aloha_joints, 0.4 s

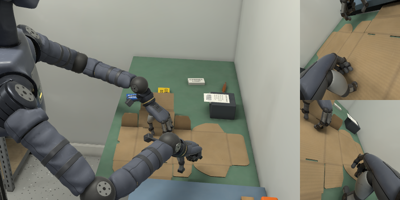R joints 44 34 -56 87 51 -44 -4, 619 -112 849, 19 5 -98, 70 69 17, 34, tips 15 13 113, 15 81 113, 7 43 74, -10 40 66, -22 39 60. L joints 44 39 -61 91 56 -51 0, 563 136 817, -1 1 -100, -73 69 1, 32, tips 16 -25 124, 21 -71 125, 4 -74 125, -12 -76 122, -27 -78 110. Torso joints 723. Base. Camera 240 -1197 1785, 18 84 -50, 98 -20 2
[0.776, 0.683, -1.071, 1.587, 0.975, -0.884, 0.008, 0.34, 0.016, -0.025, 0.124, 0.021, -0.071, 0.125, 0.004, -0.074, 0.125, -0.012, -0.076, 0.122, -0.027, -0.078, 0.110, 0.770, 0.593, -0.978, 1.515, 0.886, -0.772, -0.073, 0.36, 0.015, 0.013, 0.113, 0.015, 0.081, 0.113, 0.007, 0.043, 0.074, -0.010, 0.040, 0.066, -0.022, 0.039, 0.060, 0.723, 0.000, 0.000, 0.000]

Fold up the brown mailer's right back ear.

[0.758, 0.662, -1.080, 1.537, 0.970, -0.851, -0.018, 0.46, 0.015, -0.016, 0.124, 0.021, -0.076, 0.125, 0.004, -0.076, 0.125, -0.012, -0.076, 0.122, -0.027, -0.079, 0.109, 0.776, 0.584, -0.981, 1.497, 0.894, -0.771, -0.083, 0.38, 0.015, 0.012, 0.112, 0.015, 0.082, 0.113, 0.007, 0.043, 0.075, -0.010, 0.040, 0.067, -0.021, 0.039, 0.060, 0.723, 0.000, 0.000, 0.000]
